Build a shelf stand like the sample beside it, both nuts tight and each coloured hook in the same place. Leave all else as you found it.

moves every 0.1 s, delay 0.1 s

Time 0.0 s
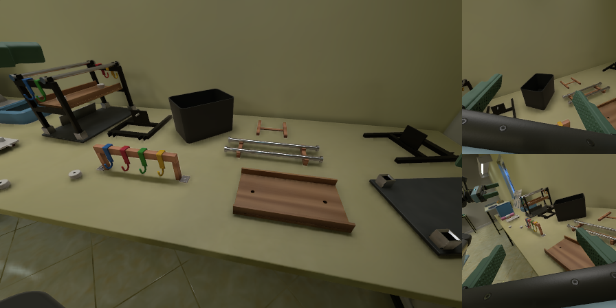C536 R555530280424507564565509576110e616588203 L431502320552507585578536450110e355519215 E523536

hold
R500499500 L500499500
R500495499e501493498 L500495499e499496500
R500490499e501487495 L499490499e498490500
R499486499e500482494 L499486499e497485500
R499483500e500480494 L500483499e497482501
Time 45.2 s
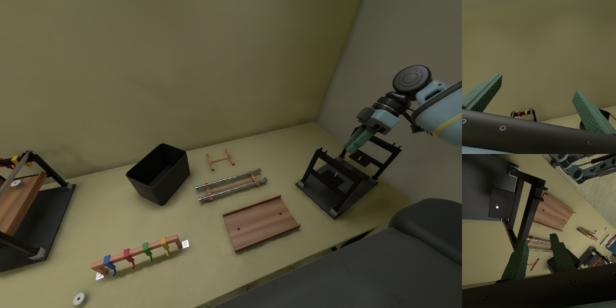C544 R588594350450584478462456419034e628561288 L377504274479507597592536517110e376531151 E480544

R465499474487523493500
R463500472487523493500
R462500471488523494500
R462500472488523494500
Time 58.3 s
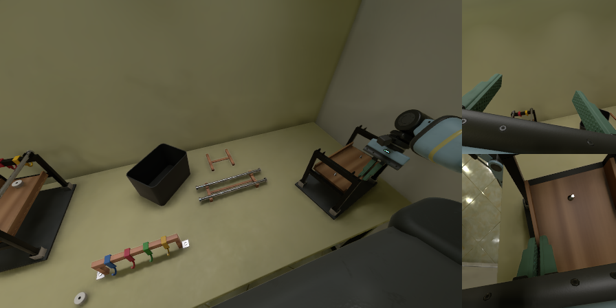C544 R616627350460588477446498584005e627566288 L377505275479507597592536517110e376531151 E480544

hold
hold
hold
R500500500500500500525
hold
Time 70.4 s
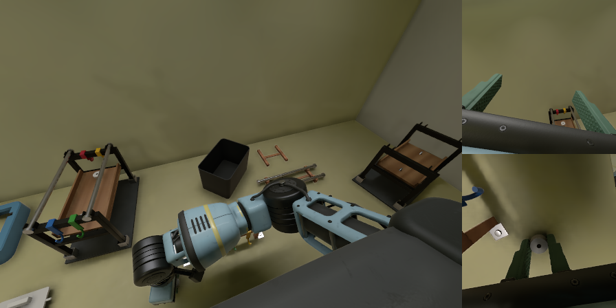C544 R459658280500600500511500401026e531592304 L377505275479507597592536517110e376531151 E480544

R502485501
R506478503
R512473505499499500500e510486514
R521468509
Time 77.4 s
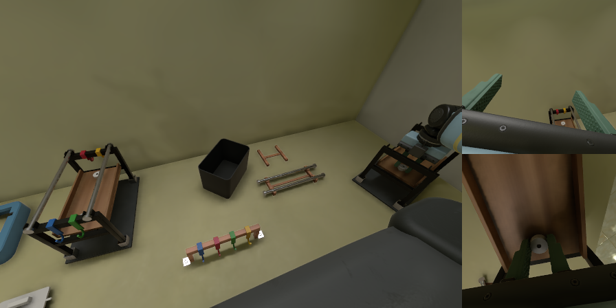C544 R659627360500600500553500415026e626557292 L377505275479507597592536517110e376531151 E480544

hold
hold
R501500500500504500500
R501500500500523500500
R500500500500543499500
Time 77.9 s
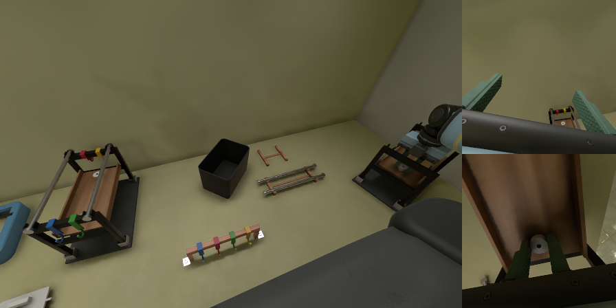C544 R659627360500600500547500412026e626557293 L377505275479507597592536517110e376531151 E480544

R500500500500553499500
R500500501501555500500
R500500501501554500500
R500501501501554500500
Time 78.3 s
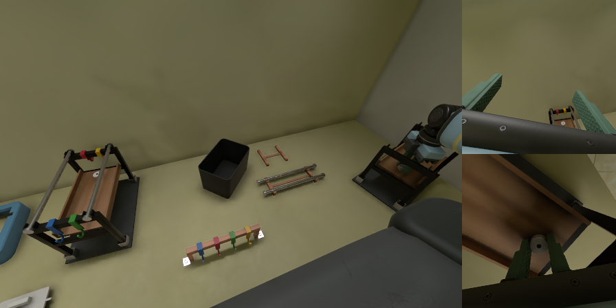C544 R659627360501600499470499405026e626557293 L377505275479507597592536517110e376531151 E480544

R501501501501555500500
R501501501501555500500
R501501501502554500500e502497499
R501501501502554499500
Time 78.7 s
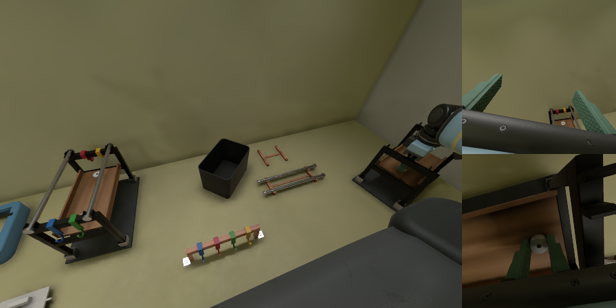C544 R659627360500600499409499458026e626558293 L377505275479507597592536517110e376531151 E480544

R501501501501555499500
R501501501501555499500
R501501501501554499500
R501501501501554499500
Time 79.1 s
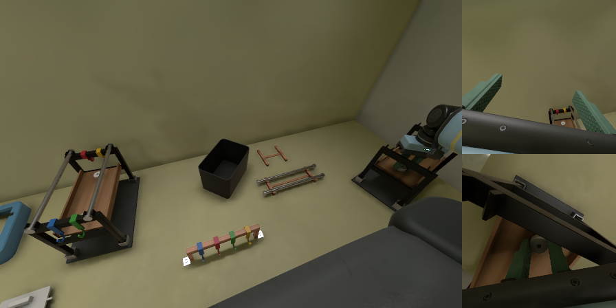C544 R658628361500600499412500547026e626558293 L377506275479507597592536517110e376531151 E480544

R501501501501555499500
R501501501501555499500e503497500
R502501501501554499500
R501501501501554499500
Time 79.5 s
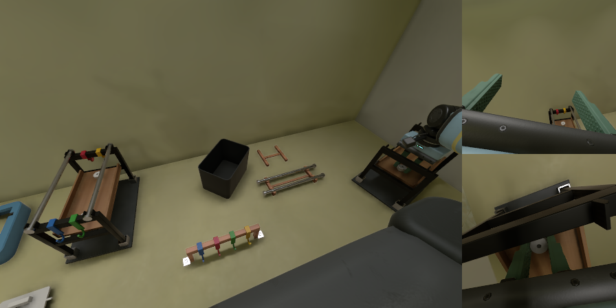C544 R659627360500600499476500597026e626557293 L377505275479507597592536517110e376531151 E480544

R501501501500555499500
R501501501500555499500
R501501501500555499500
R501501501500554499500
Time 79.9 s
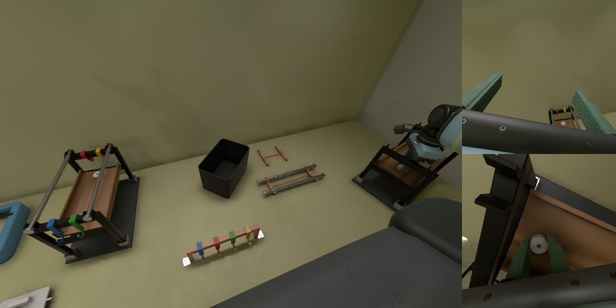C544 R659627360499600500546501589026e626557293 L377505275479507597592536517110e376531151 E480544

R501501501500554499500
R501501501500554499500
R501501500500555499500e502496500
R501501500500551499500
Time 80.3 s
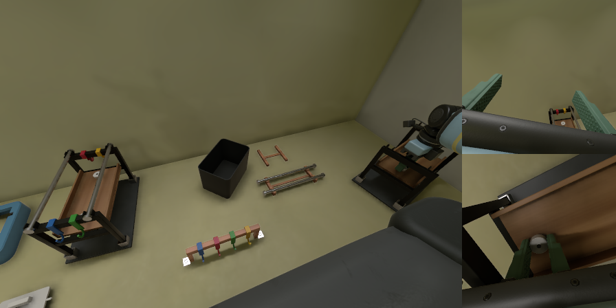C544 R659627360499600500597501526026e626558293 L377505275479507597592536517110e376531151 E480544

R501501500500531499500
R500501501500511499500
hold
hold
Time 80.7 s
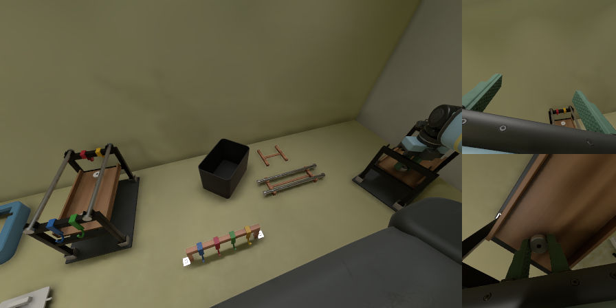C544 R659627360500600500599500487026e626556293 L377505275479507597592536517110e376531151 E480544

R501501500500500499510
R501501500500500499507
hold
hold
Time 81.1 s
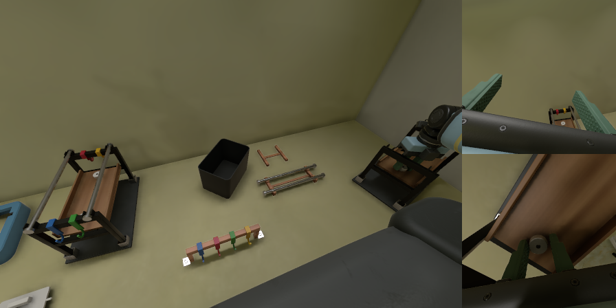C544 R659628360500600500599500487033e626556292 L377505275479507597592536517110e376531151 E480544

R500500500500496500500
R499500501500477500500
R499500501500456500500
R500500500500446500500
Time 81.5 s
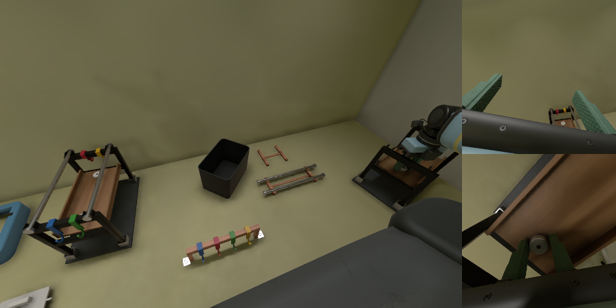C544 R659628361500600500599500511033e626557292 L377505275479507597592536517110e376531151 E480544

R501500499500445500500
R500500500500445500500
R500500500500446500500
R500500500500445500500
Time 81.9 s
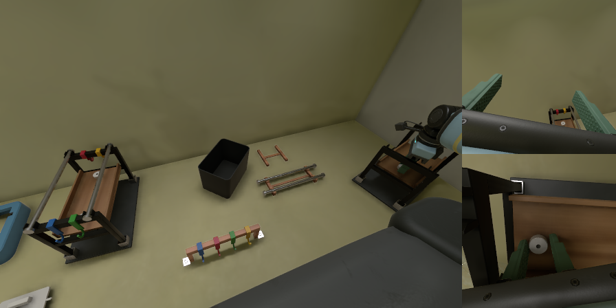C544 R659628360500600500558500581033e626557292 L377505275479507597592536517110e376531151 E480544

R500500500500445500500
R500500500500445500500e500497501
R500500500500445500500
R500500500500445500500
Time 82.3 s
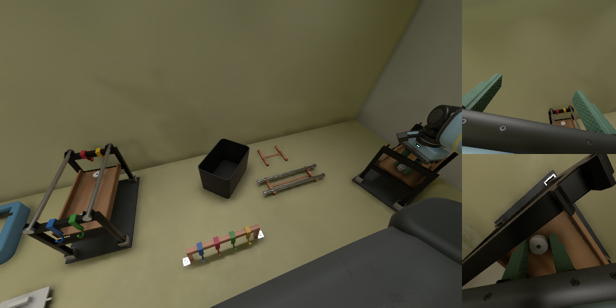C544 R659628360501600500479500598033e626557292 L377505275479507597592536517110e376531151 E480544

R500501500500446500500
R500500500500446500500
R500500500500445500500
R500500500500445500500
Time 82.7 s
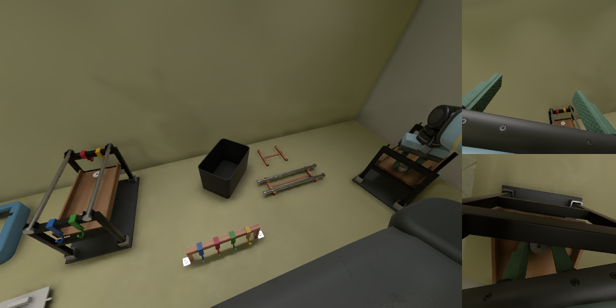C544 R659628360500600500414500550033e626557292 L377505275479507597592536517110e376531151 E480544

R500500500500445500500
R500500500500445500500
R500500500500445500500
R500500500500445500500e500497501
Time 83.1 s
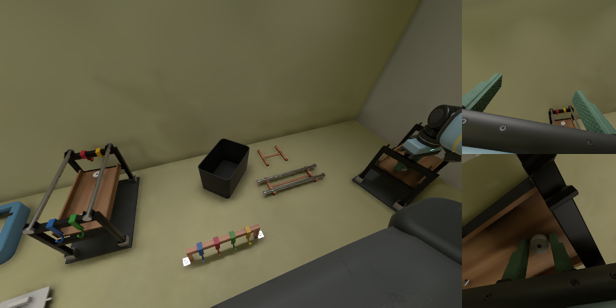C544 R659628360500600500409500459033e626558292 L377505275479507597592536517110e376531151 E480544

R500500500500446500500
R500500500500446500500
R500500500500445500500
R500500500500445500500
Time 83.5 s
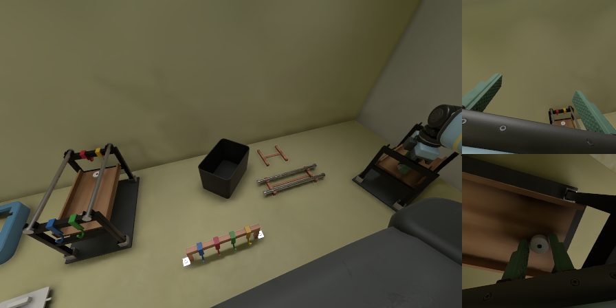C544 R659628360500600500458500409033e626557292 L377505275479507597592536517110e376531151 E480544

R500500500500445500500
R500500500500445500500
R500500500500445500500
R501500500500445500500
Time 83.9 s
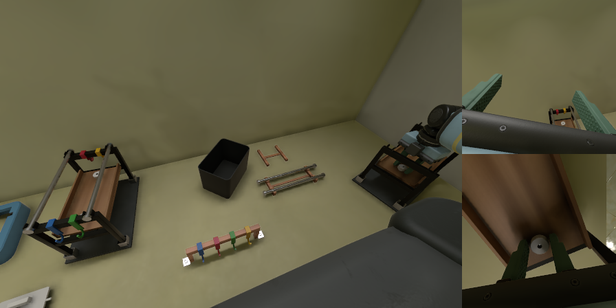C544 R659627360500600499549499413033e626558292 L377505275479507597592536517110e376531151 E480544

R500500500501449500500e502497499
R500500500501469500500
R500500499500489500500
hold
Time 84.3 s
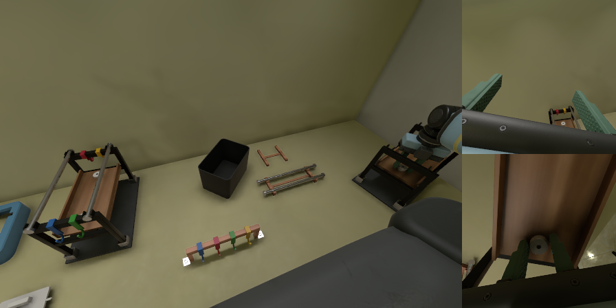C544 R659628360500600500584500446033e626557292 L377505275479507597592536517110e376531151 E480544

R500500501500500500467
hold
hold
hold
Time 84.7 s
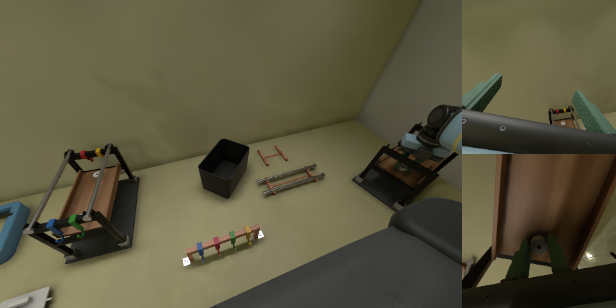C544 R659628360500600500584499447026e626557292 L377505275479507597592536517110e376531151 E480544

R500500500500504500500
R500500500500523500500
R500500500500544500500
R500500500500553500500
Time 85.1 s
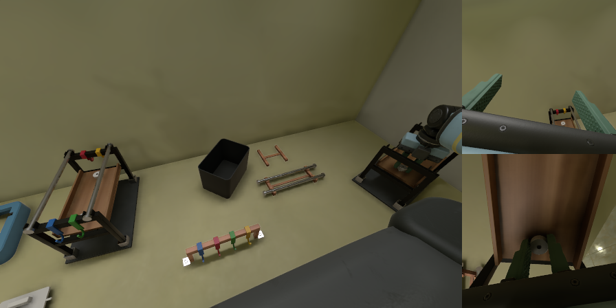C544 R659628360501600500569499428026e626557293 L377505275479507597592536517110e376531151 E480544

R500500500500555500500
R500500500501555500500
R500500500501555500500
R500500500501555500500e502497500
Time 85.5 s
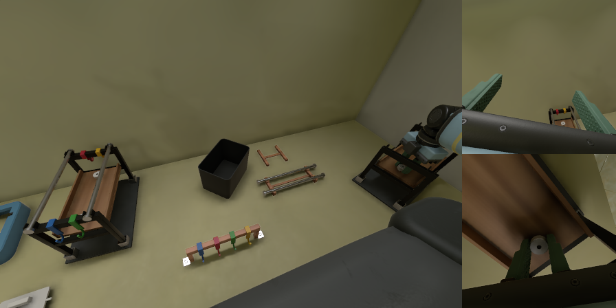C544 R659628360501600499482499402026e626558292 L377505275479507597592536517110e376531151 E480544

R500500501501554500500
R500500501501554500500
R500500501501555500500
R501500501501555500500
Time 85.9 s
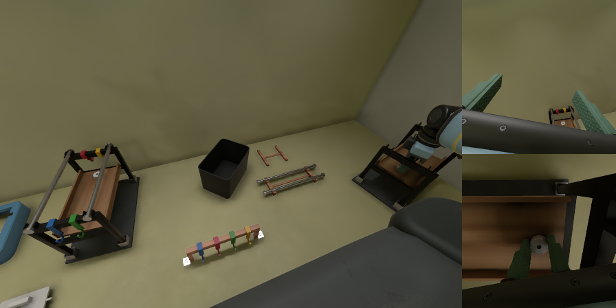C544 R659628360500600499422500438026e626557293 L377505275479507597592536517110e376531151 E480544

R501500501501555500500
R501500501501555499500
R501500501501555499500
R501500501501555499500e502497500
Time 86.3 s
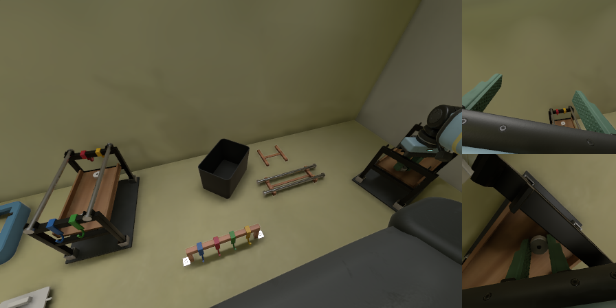C544 R658628360500600499401500517026e626558292 L377505275479507597592536517110e376531151 E480544

R501501501500555499500
R501501501500555499500
R501500501500554499500
R501500501500554499500
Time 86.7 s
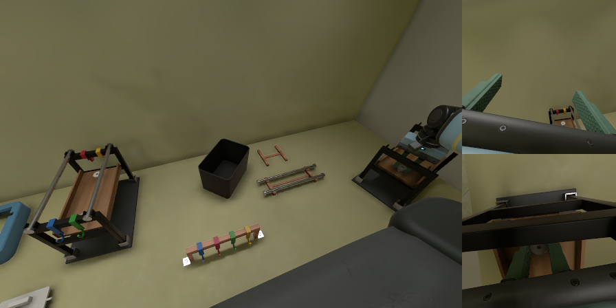C544 R658628360499600500455500589026e626557293 L377505275479507597592536517110e376531151 E480544

R501501500500555499500
R501501500500555499500
R501500500499555499500e500497501
R501500500499555499500
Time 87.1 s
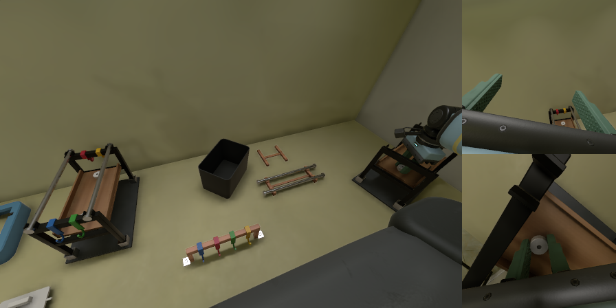C544 R658628360499600500526500597026e626557292 L377505275479507597592536517110e376531151 E480544

R501500500499555499500
R500500500499554499500
R500500500499555499500
R500500500500555500500
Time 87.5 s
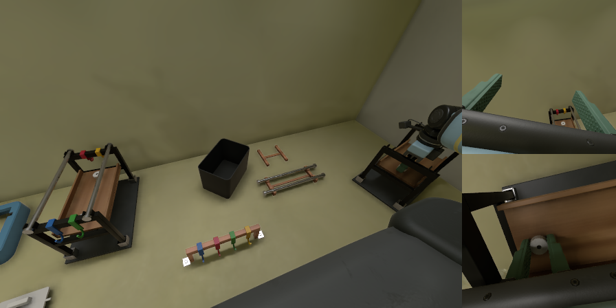C544 R659628360500600500589500546026e626557292 L377505275479507597592536517110e376531151 E480544

R500501499500551500500
R500500499499532500500
hold
R499500500500502500500
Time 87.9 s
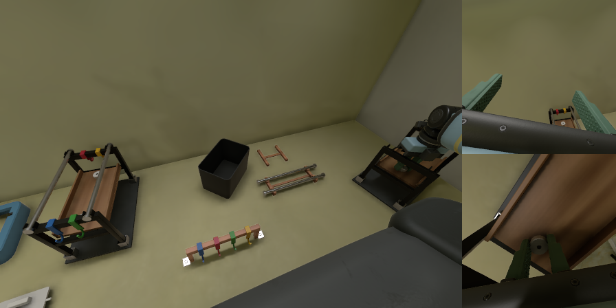C544 R659628360500600500599500488026e626557292 L377505275479507597592536517110e376531151 E480544

R499500500
hold
R500500500500500500510
R500500500500500500507
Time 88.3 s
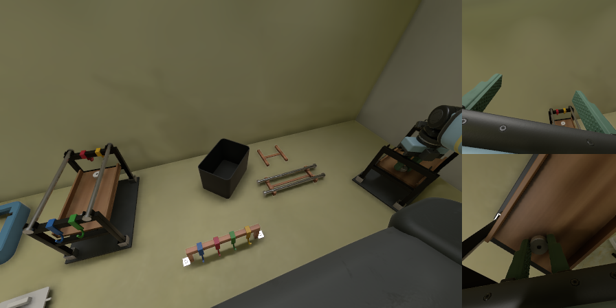C544 R659628360501600500599499487027e627557292 L377505275479507597592536517110e376531151 E480544

hold
hold
R500500500500496500500
R500500500500478500500
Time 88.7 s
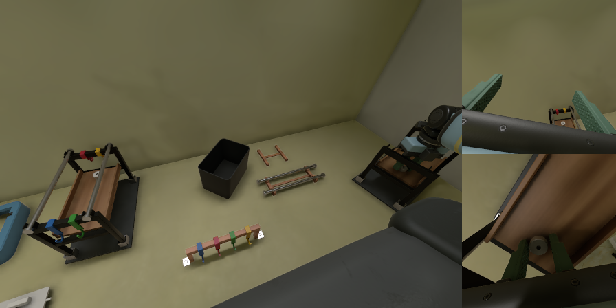C544 R659628360501600500599500488033e627557292 L377505275479507597592536517110e376531151 E480544

R500500500500459500500
R500500500500451500500e500498502
R500501500500449500500
R500500500500448500500
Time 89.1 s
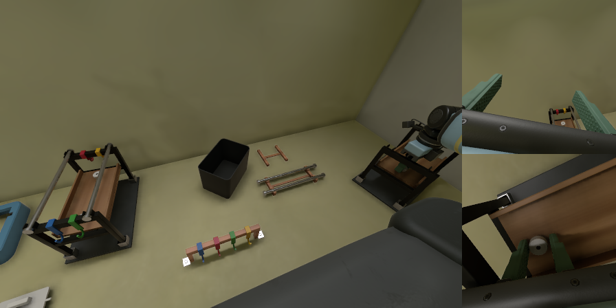C544 R659628360500600500588500547033e627556292 L377505275479507597592536517110e376531151 E480544

R500500500500449500500
R500500500500449500500
R500500500500449500500
R500500500500449500500
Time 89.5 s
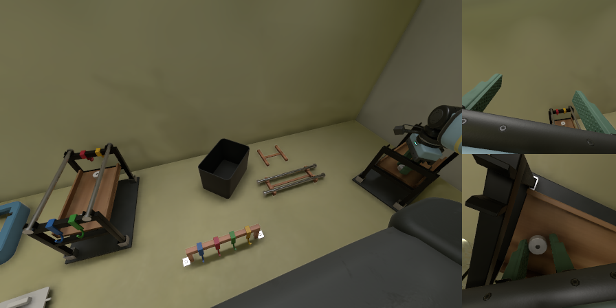C544 R659628360500600500530500595033e627557292 L377505275479507597592536517110e376531151 E480544

R500500500500448500500
R500500500500449500500
R500500500500449500500e499497502
R500500500500449500500
